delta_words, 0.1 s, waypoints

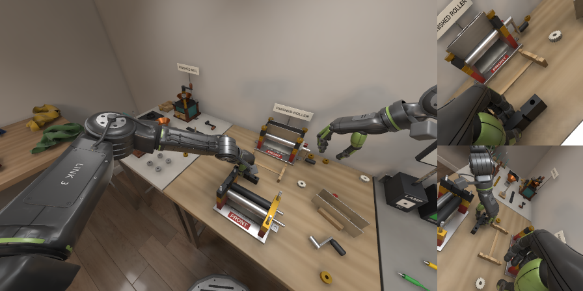R 337 319 322, 0 100 0, -72 0 70, 30, tips 15 24 125, 21 69 126, 4 69 125, -12 70 122, -28 71 109. L 109 520 401, 0 100 0, -74 0 -67, 13, tips 16 -33 124, 21 -62 126, 4 -60 125, -13 -56 122, -28 -57 109. Base. Camera 552, 0 67 74, 100 0 0

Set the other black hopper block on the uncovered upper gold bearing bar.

R right 0t500500500i500501500m500500500r500500500l500500500 L up 59 cw 12 tipleft 1 close 12t500482493i499510497m500505498r501503498l500500500 B500500500
